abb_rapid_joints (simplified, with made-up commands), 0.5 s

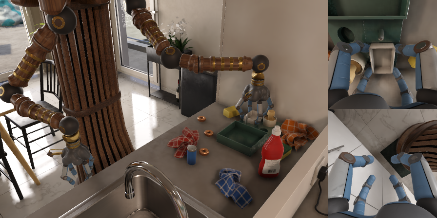R joints -40 -47 43 125 30 -87 -84, 278 -436 780, 0 0 -100, 0 100 0, 70, tips 0 -45 179, 45 0 179, 0 45 179, -45 0 179. L joints -30 62 74 65 -60 -90 8, 827 268 957, 1 5 -100, -78 -62 -4, 87, tips 0 54 178, 55 -1 178, 2 -53 178, -54 1 178. Torso joints 472. Base. Camera 1223 -991 1686, -54 69 -48, 80 60 -3
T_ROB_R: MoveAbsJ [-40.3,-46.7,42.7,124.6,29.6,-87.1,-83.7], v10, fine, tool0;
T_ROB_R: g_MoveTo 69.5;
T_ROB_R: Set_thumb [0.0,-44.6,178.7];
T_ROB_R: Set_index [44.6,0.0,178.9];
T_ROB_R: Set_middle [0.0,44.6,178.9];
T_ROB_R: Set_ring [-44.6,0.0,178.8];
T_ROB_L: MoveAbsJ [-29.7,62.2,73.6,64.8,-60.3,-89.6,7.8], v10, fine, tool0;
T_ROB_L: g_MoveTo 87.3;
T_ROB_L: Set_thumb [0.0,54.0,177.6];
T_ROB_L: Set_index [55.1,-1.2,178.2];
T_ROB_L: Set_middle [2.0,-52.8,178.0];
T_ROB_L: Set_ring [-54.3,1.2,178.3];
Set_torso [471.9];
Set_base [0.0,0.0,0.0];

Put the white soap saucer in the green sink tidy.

T_ROB_R: g_MoveTo 70.0;
T_ROB_R: Set_thumb [0.0,-44.6,178.9];
T_ROB_R: Set_index [44.9,0.0,179.0];
T_ROB_R: Set_middle [0.0,45.0,179.0];
T_ROB_R: Set_ring [-45.0,0.0,179.0];
T_ROB_L: MoveAbsJ [-29.7,62.0,73.6,64.5,-60.2,-89.4,8.0], v10, fine, tool0;
T_ROB_L: g_MoveTo 72.2;
T_ROB_L: Set_thumb [1.0,47.0,175.9];
T_ROB_L: Set_index [42.1,8.5,175.1];
T_ROB_L: Set_middle [-7.8,-42.5,175.1];
T_ROB_L: Set_ring [-41.0,-8.4,175.0];
Set_base [0.1,0.0,0.0];
